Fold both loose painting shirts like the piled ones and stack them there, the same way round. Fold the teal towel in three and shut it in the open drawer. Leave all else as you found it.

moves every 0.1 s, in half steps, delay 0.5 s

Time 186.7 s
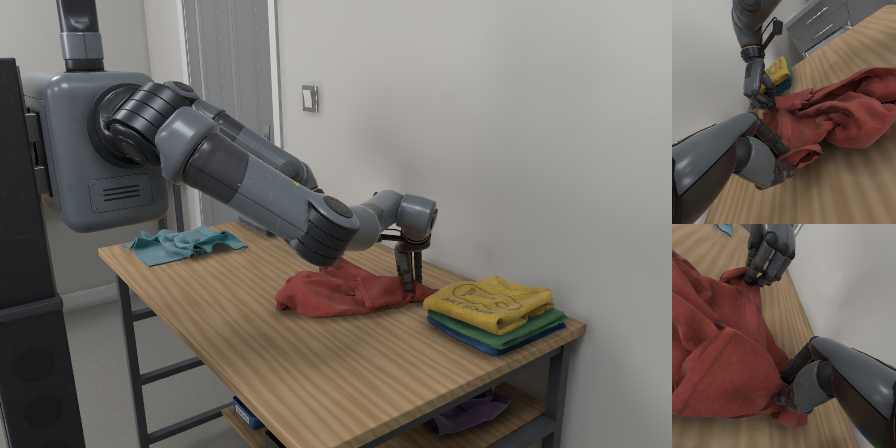C517 R538632555506600500498500600000t514536624i524551625m506554626r487548621e493567456 L495624590504600497417505556000t515461623i524448625m506449626r487452621e399530614

Rt500498500i500501499 L496500507
Ri500499500 L495498514
Rt500502500i500501500r500498500 L492498520501498501500
Rt500509498i500498499m500498499r500496500 L492498523
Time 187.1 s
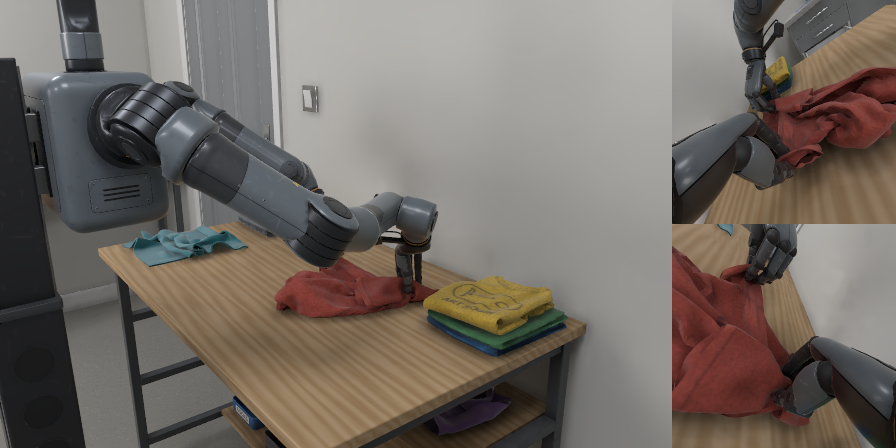C517 R538633555506600500498500600006t516536623i524558625m506559624r486558621e493567456 L495624590504600497417505556000t515461623i524448625m506449626r487452621e399530614

Rt501515496i500494498m500496498 L491498524
Rt501515495i499493498m500495498 L491498527501500501500
Rt501509497 L488498530e490496504
Rt501505499m500498500r500499500 L488498530501498501500
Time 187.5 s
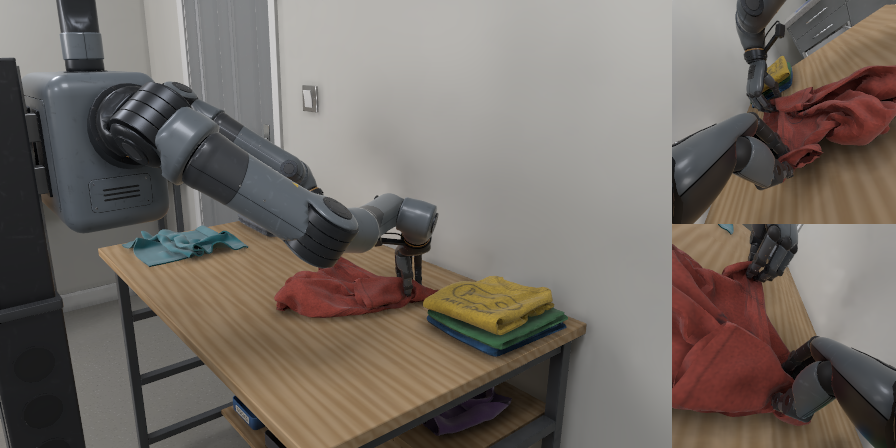C517 R538634554506600500498500600016t517531623i525563624m506563625r486562621e493567456 L494624592504600497417505556000t515461623i524448625m506449626r487452621e398531614

Rt501503499i500498500 L488498530
Rt500501500i500499500r500499500 L487498531500498503500
Rt500499500m500499500r500499500 L487498531
Rt500498501i500500501r500499500 L489498531501498501500
